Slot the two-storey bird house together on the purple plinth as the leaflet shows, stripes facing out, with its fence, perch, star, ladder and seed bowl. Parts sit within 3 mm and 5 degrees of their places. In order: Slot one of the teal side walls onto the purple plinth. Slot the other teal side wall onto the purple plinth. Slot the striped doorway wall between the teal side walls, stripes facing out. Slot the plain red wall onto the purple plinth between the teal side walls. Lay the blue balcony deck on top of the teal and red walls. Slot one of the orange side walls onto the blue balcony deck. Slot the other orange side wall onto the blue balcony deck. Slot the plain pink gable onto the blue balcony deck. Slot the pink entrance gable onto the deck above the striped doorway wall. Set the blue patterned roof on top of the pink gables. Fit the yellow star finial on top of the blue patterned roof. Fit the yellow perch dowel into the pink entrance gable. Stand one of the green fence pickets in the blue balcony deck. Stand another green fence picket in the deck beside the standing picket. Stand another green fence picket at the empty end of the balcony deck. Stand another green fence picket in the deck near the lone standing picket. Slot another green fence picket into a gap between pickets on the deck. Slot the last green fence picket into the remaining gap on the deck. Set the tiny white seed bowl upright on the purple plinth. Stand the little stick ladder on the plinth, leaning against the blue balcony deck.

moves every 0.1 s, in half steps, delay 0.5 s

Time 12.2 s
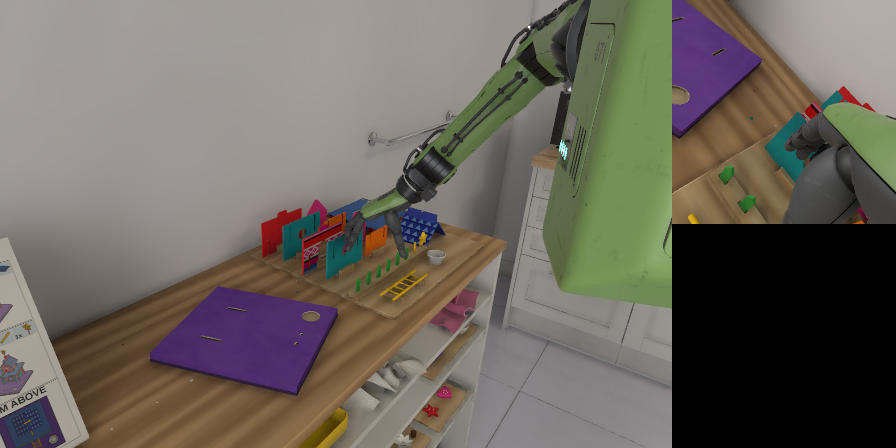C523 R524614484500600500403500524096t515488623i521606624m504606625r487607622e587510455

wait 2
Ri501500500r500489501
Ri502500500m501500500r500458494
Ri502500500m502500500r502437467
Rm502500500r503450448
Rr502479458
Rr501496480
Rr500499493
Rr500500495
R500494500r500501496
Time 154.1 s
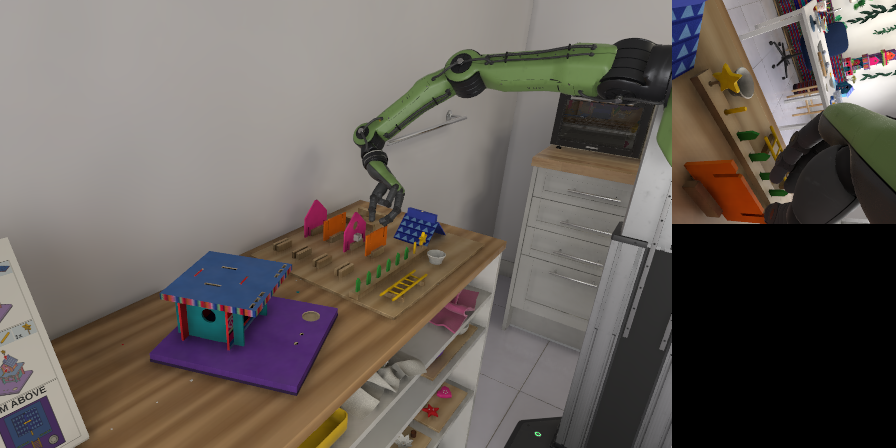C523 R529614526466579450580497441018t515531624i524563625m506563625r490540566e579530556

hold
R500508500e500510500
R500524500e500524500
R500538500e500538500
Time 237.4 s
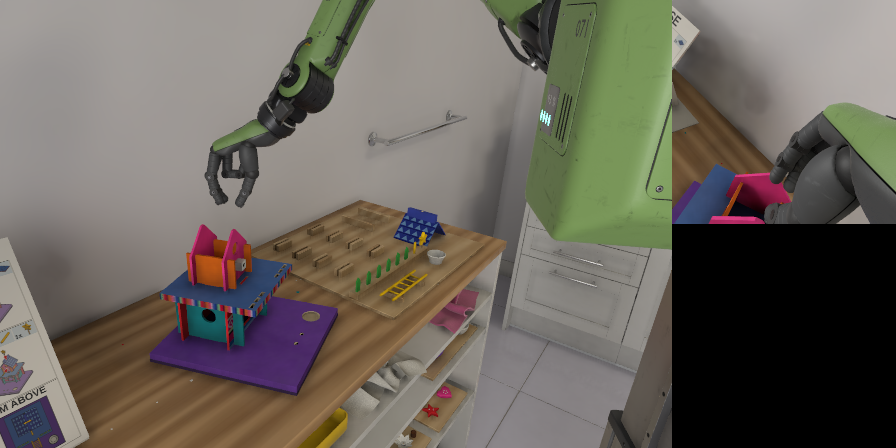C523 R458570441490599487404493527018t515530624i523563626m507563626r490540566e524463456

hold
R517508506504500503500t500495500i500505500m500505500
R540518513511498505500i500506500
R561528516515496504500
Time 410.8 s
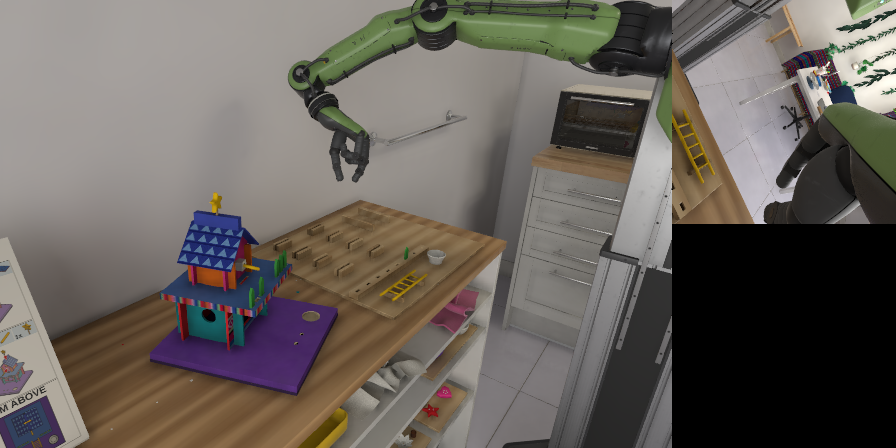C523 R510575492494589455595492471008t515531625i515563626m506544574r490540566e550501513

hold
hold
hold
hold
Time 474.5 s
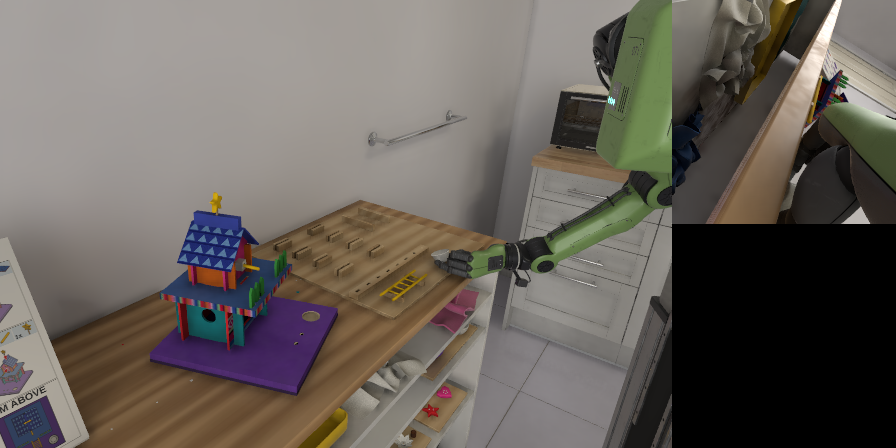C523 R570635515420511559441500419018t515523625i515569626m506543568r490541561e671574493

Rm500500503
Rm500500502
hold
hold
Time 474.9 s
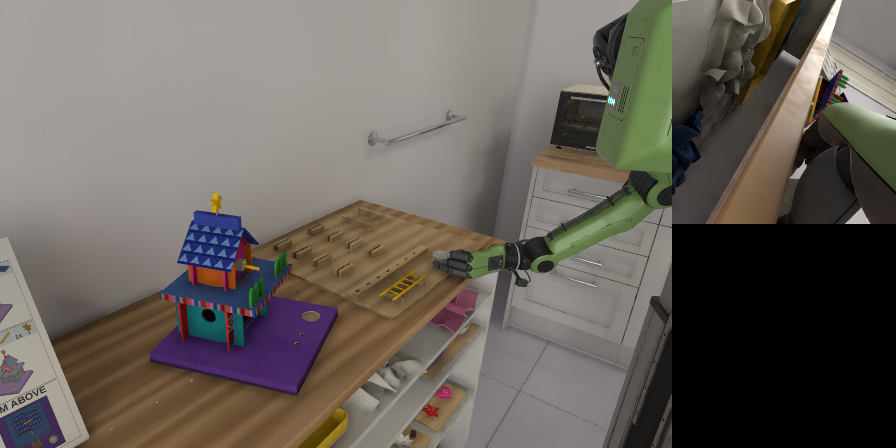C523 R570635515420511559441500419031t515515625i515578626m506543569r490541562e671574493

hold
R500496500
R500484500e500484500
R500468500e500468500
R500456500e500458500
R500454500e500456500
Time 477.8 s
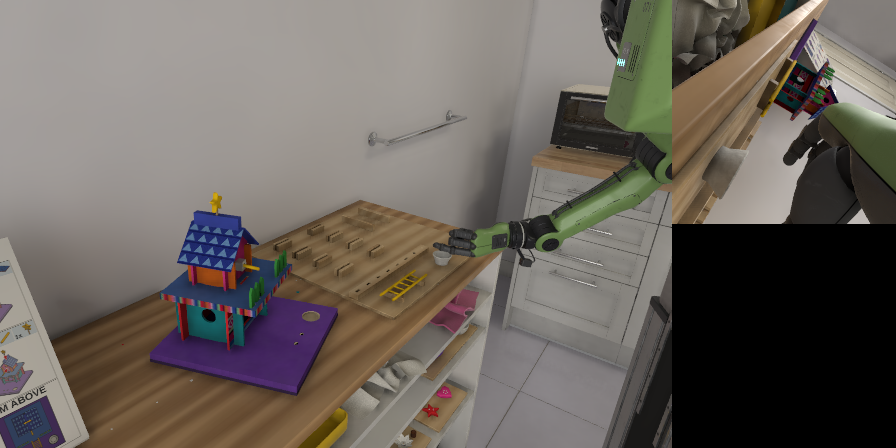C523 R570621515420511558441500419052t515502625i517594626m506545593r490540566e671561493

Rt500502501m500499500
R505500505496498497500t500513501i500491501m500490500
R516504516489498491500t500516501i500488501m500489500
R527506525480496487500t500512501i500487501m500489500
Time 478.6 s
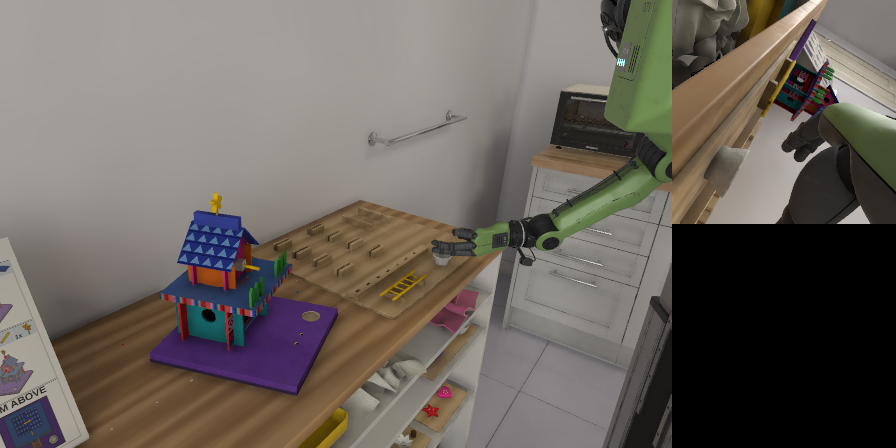C523 R570621516419513558442499419090t515494624i524600626m506599626r490540566e671560494

R534500528473500475500t500502501i500496500m500495500r500500498
R531498524473502475500t500502500i500501500m500499500r500500501
R531498522472504473500t500505500i500501500m500499500r500500499
R529496520472504473500i500501500r500501498
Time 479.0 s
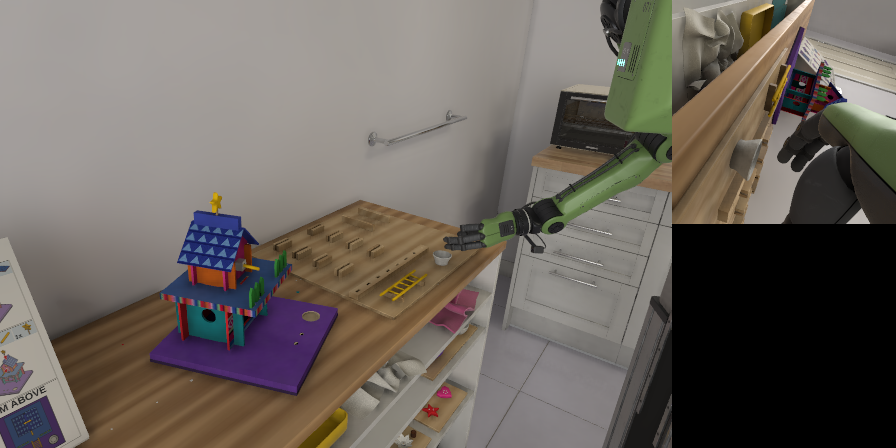C523 R578623522421536550444491418069t515504625i524588626m506588626r490540566e675553504

R527494519474506473500t500501500i500498500m500501500r500500501
R526494517474508473500t500501500i500499500m500499500r500500501
R526492515476508473500t500502500r500500499
R524492513476510473500t500500499m500499500r500500501
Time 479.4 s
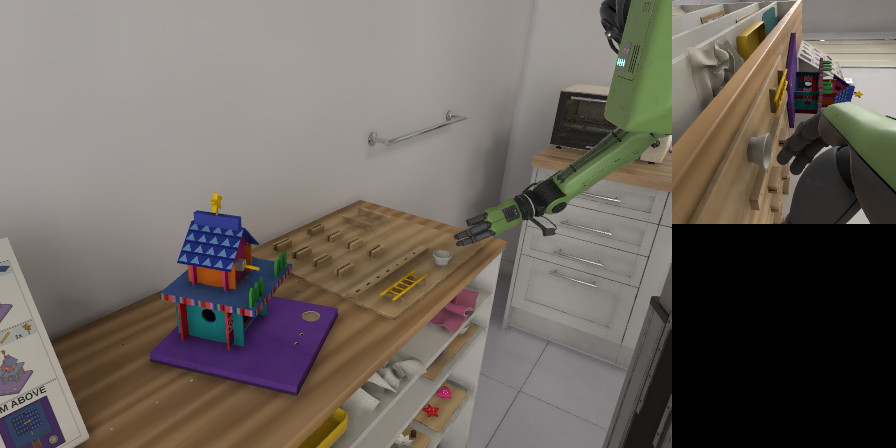C523 R586624528431560540441485420065t515506625i524587626m506585626r490540565e676542516

R522492511478512473500t500502500i500499500r500500499
R519490508478512473500t500499500m500502500r500500502
R519490506478512471500t500499500r500500501
R517490504480514470500
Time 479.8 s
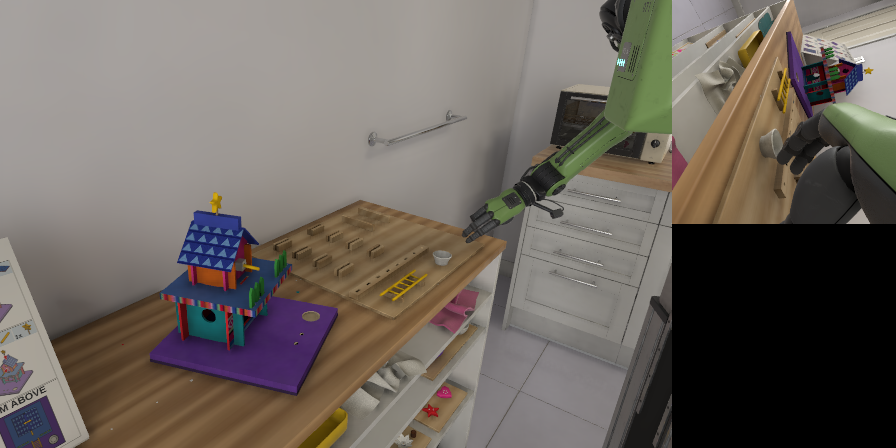C523 R592624531447580529434483426062t515508625i524586626m506585626r490540565e674531527

R514490502482514470500
R512492500485512476500
R510496499490510483500
R506498499494506489500
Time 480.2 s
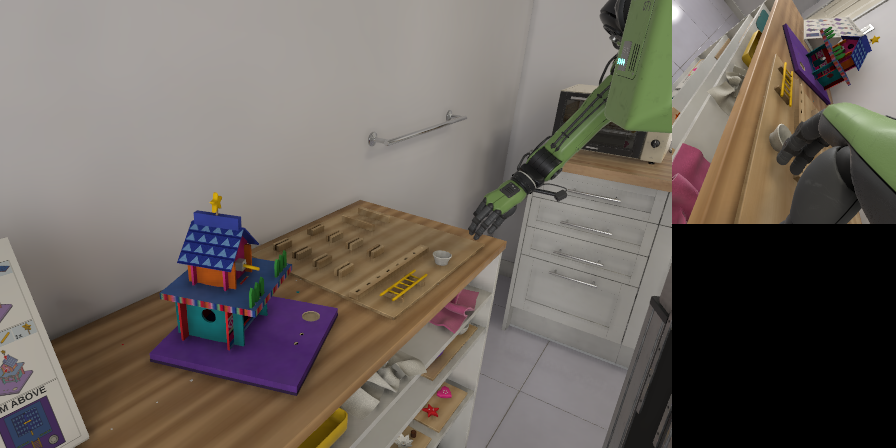C523 R598622533467593518425486435061t515509625i523586626m506585626r490540565e669521536

hold
hold
R498498498
B500500504
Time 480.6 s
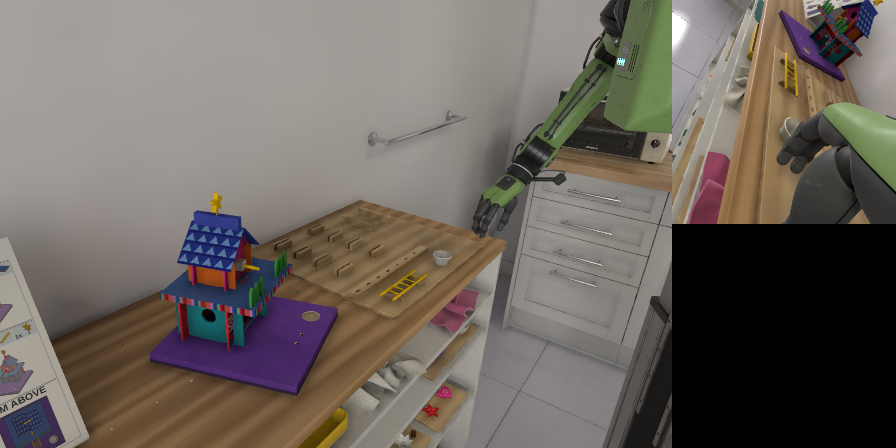C523 R601621533487599508418494444063t515508624i523585626m506586626r490540566e661512543

B500500517
B500500536
B500500552
R496498499 B500500562
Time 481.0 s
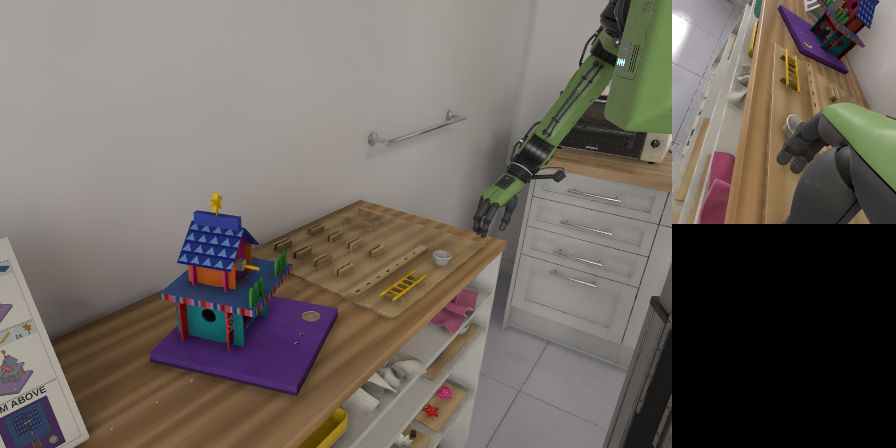C523 R602621533491599507416496445063t515508624i523585626m506586626r490540566e659510545

B500500565
B500500564
B500500557
B500500544
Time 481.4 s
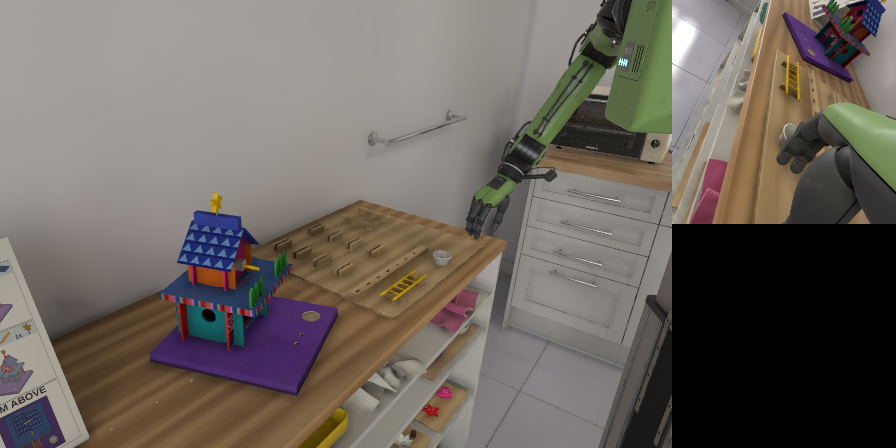C523 R595621530490599506421496439063t515508624i523585626m506586626r490540566e653510546

B500500528
B500500511
R504500501
hold
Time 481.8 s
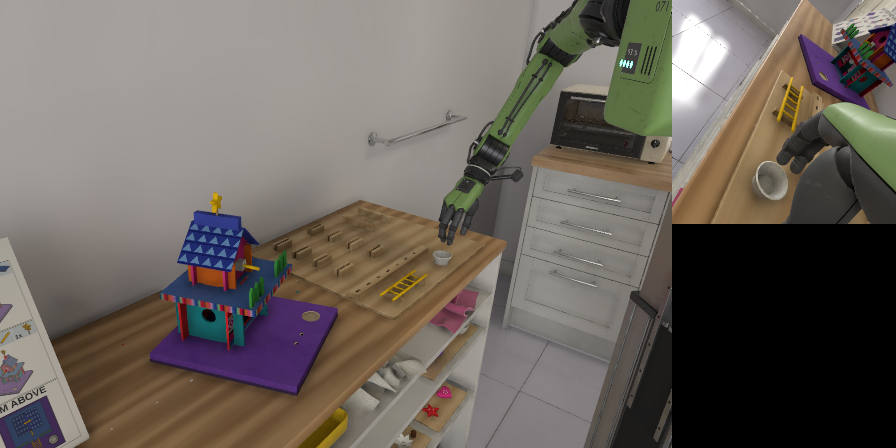C523 R574621521490599504434496425063t515508624i523585626m506586626r490540566e629510547

hold
hold
hold
hold
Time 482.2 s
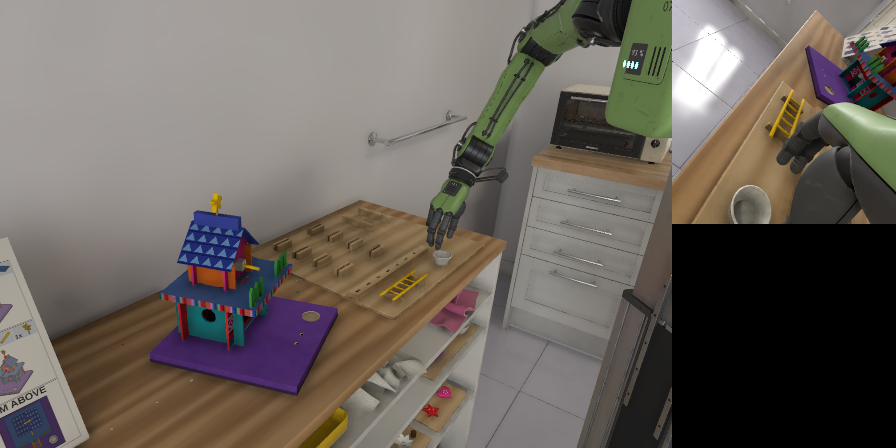C523 R568621516489599504439496421063t515508624i523585626m506586626r490540566e618510546

hold
hold
hold
hold
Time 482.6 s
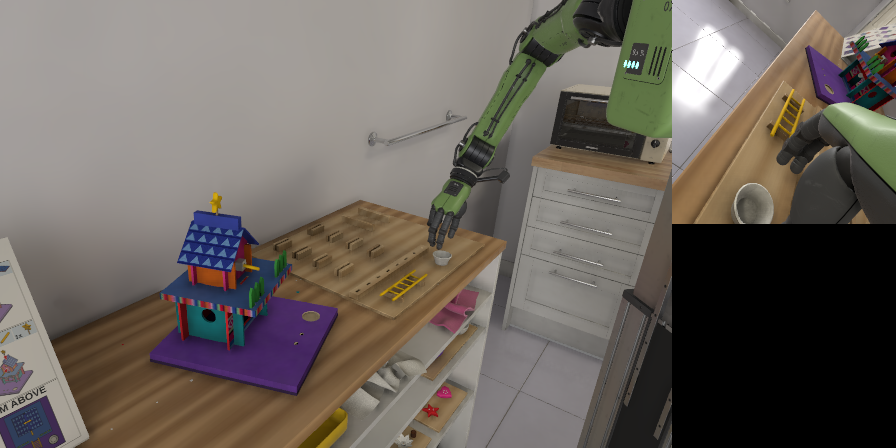C523 R568621516489599504439496421063t515508624i523585626m506586626r490540566e618510546

R500502500
R500510500e500510500
R500526500e500526500
R500540500e502540500
R500546500e502546500
R500542498e498540500
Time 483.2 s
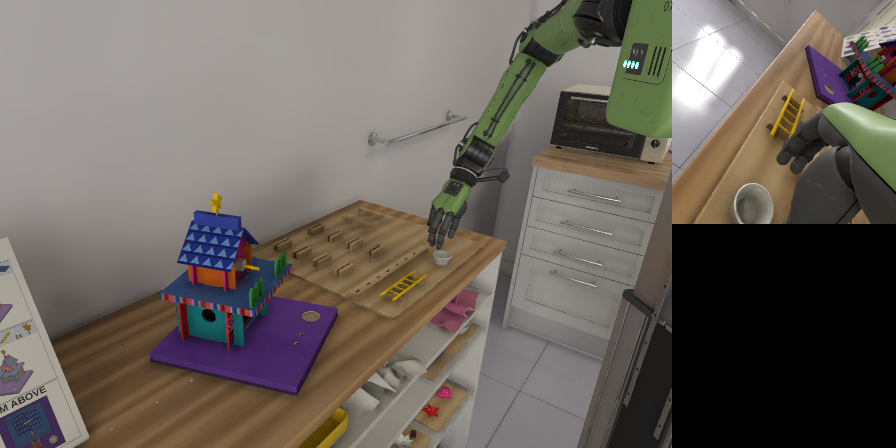C523 R568621516489599504439496421063t515508624i523585626m506586626r490540566e618510546

R500528498e498528500
hold
hold
hold
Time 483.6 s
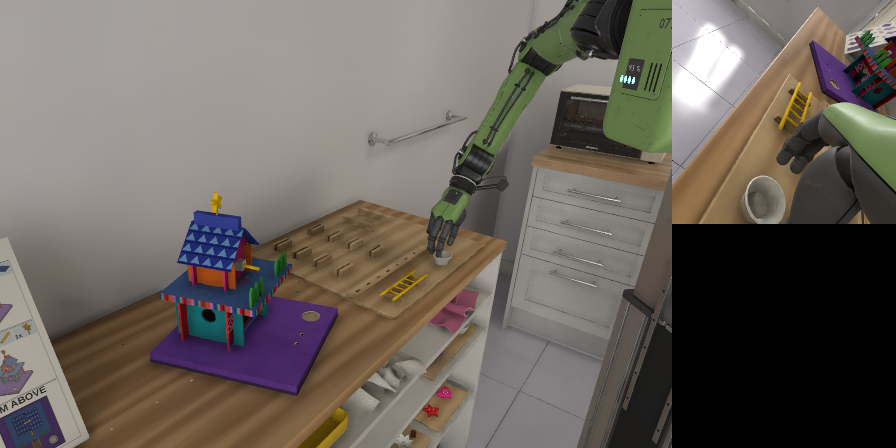C523 R568627517489599504439496421063t515508624i523585626m506586626r490540566e619515546

hold
hold
Rt500505500i500497500m500495500
hold
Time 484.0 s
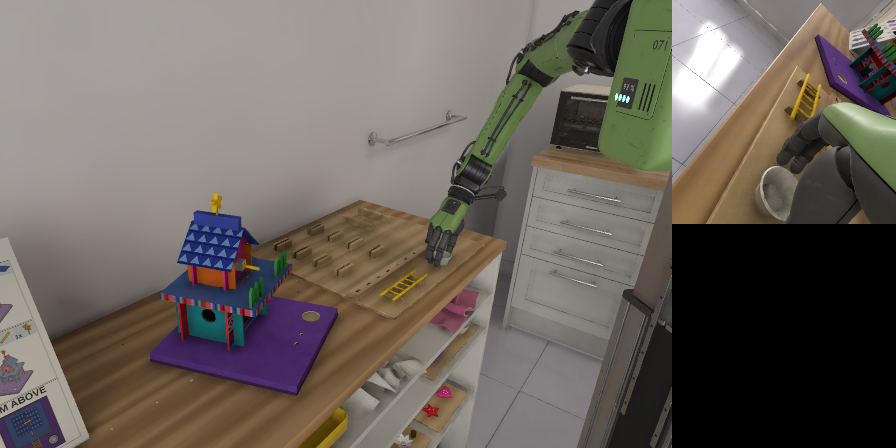C523 R568632516489599504439496421063t515508624i523585626m506586626r490540566e619521546

Rt500505500i500496500m500495500
Rt500504500i500496500m500495500
Rt500504500i500496500m500495500
Rt500504500i500495500m500495500
Rt500504500i500495500m500495500
Rt500504500i500494500m500494500
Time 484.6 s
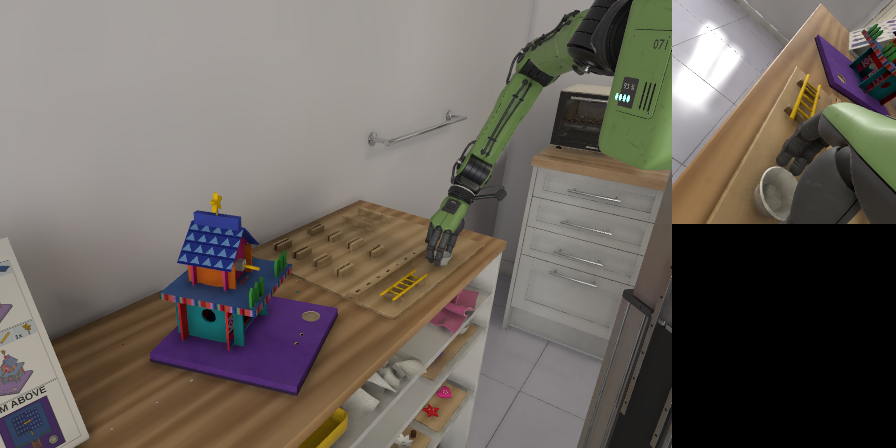C523 R568632516489599504439496421056t515512624i523583626m506582626r490540566e619521546

Rt500504500i500494500m500494500
Rt500504500i500494500m500494500
Rt500499500i500493500m500499500
Rt500504499i500498499m500498499r500500499
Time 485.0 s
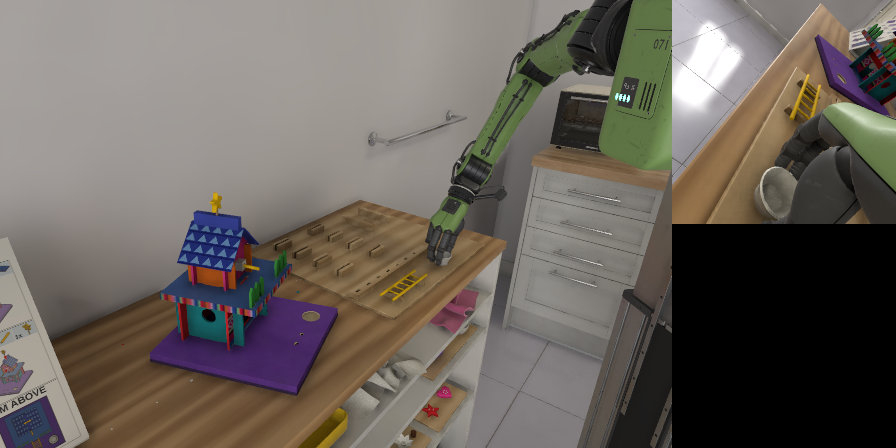C523 R568632516489599504439496421046t515516624i523578626m506576626r490540566e619521546

Rt500506499r500500497
Rt500508499i500499499m500497499
Rt500506500i500497500r500500497
Rt500504500r500501498
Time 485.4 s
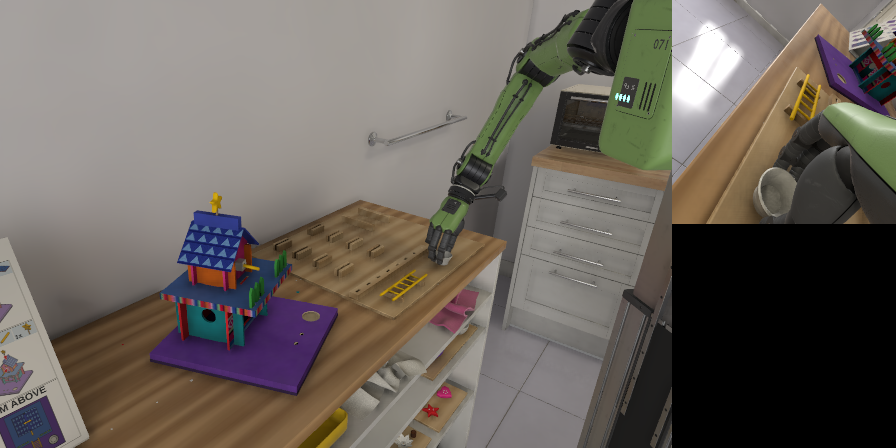C523 R568632516489599504439496421037t515519625i524572626m506570626r490540566e619521546

Rr500501498
R500496500
R500484500e498484500
R500468500e498468500
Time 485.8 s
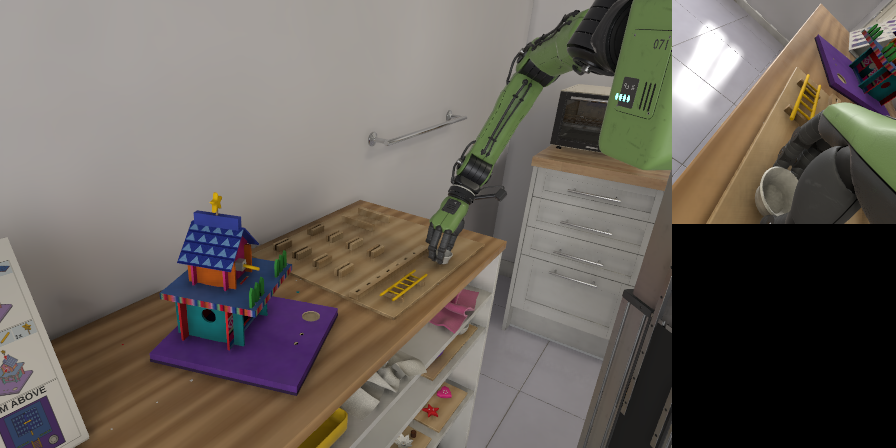C523 R568632516489599504439496421034t515521624i524571625m506569625r490540564e619521546

R500454498e496456501
R500450498e496452501
R502454500e500454500
R502466500e502466500
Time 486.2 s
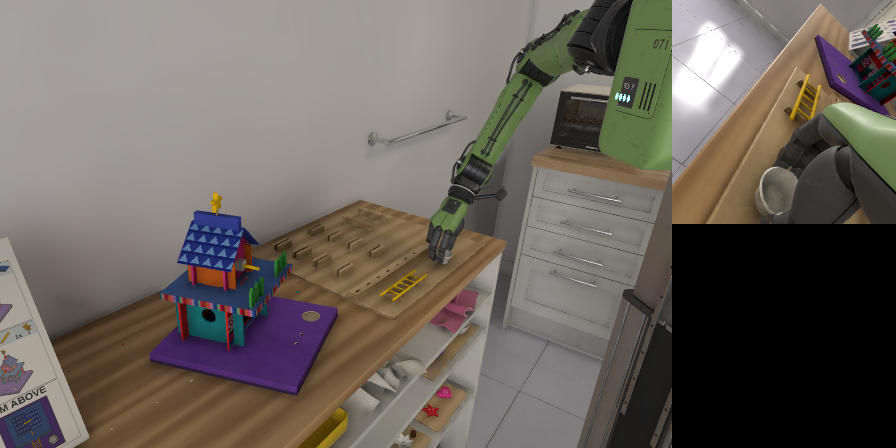C523 R568632516489599504439496421034t515520625i524570626m506569625r490541561e619521546

R502482500t501505499e502484500
R500496500e500496500
hold
hold
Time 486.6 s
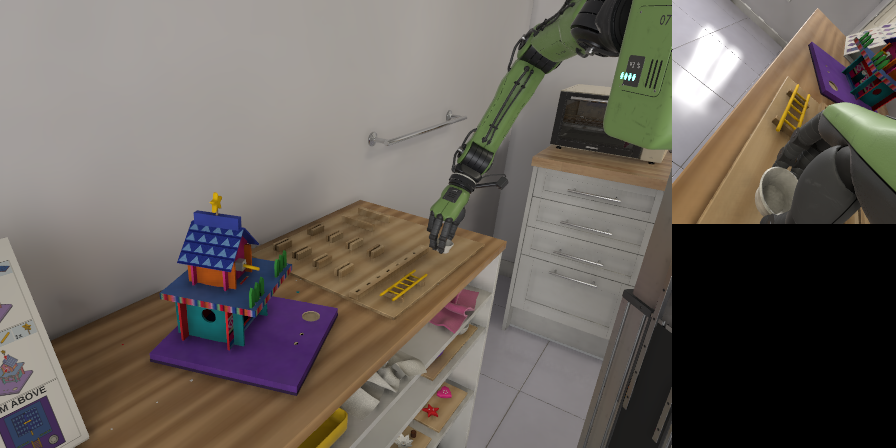C523 R568623516489599504439496421034t515520625i524570626m506569625r490541561e618512546

hold
hold
B500500505
B500500515
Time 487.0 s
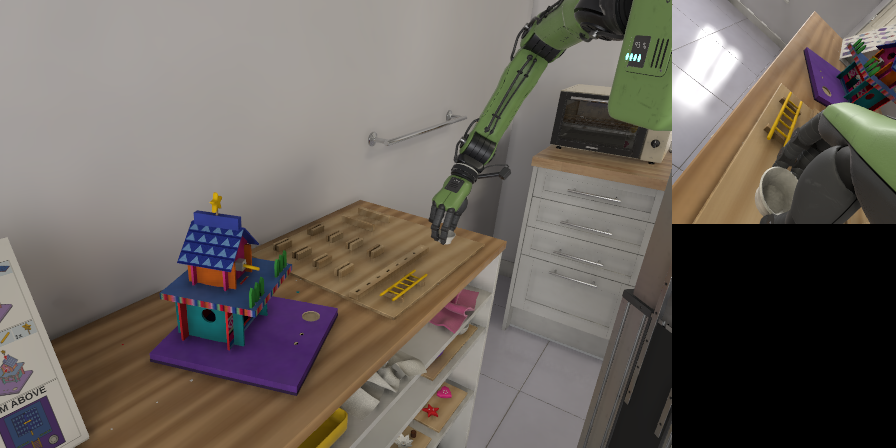C523 R568619516489599504439496421034t515521624i524570626m506569625r490541561e619508546

B500500528
R498500498 B500500539
B500500549
B500500557
R498498498 B500500565
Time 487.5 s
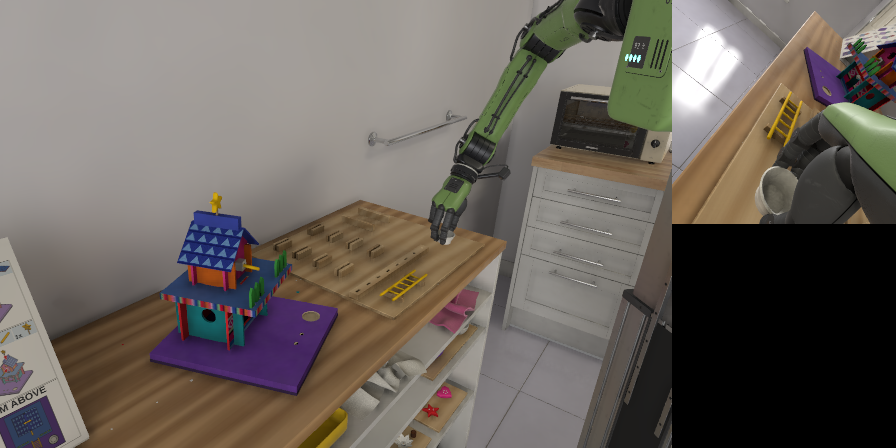C523 R568619516489599504439496421034t516521624i524570626m506569625r490541561e618508546

B500500571
B500500575
R500500498 B500500578
B500500579
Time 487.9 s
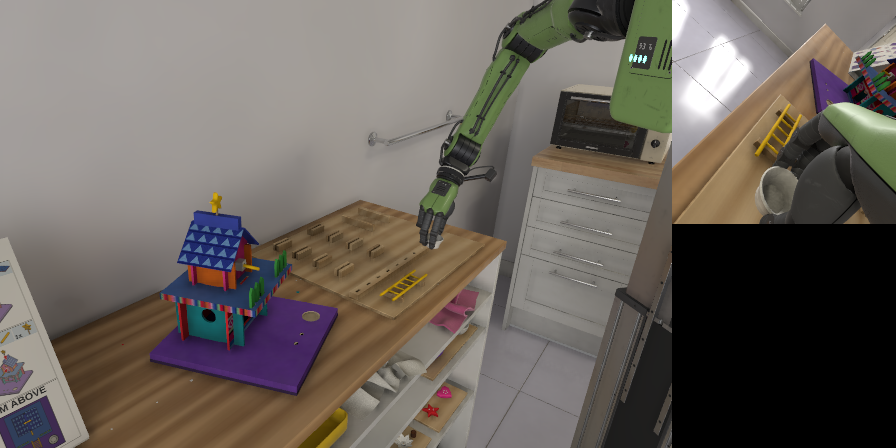C523 R558619508489599502448496415034t516521624i524570626m506569625r490541561e605508543

B500500578
B500500574
B500500570
B500500564
